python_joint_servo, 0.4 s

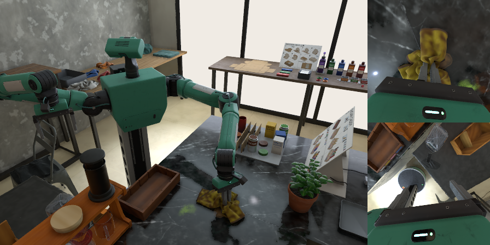R joints 6 114 21 116 -55 102 -147, 383 -428 356, 0 0 -100, 0 -100 0, 110. L joints 91 19 -104 62 -88 69 -137, 777 121 31, 18 -4 -98, -1 -100 4, 8. Torso joints 666. Base. Camera 1383 -400 863, -77 41 -49, 49 87 -3
right.servo_j([0.108, 1.997, 0.372, 2.029, -0.964, 1.775, -2.561])
right.gripper.move(0.110)
left.servo_j([1.589, 0.329, -1.813, 1.085, -1.542, 1.205, -2.384])
left.gripper.move(0.008)
torso.move(0.666)
base.move(0.000, 0.000, 0.000)

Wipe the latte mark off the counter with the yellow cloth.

right.servo_j([0.101, 2.000, 0.373, 2.024, -0.965, 1.772, -2.565])
left.servo_j([1.567, 0.201, -1.801, 0.981, -1.534, 1.225, -2.362])
left.gripper.move(0.004)
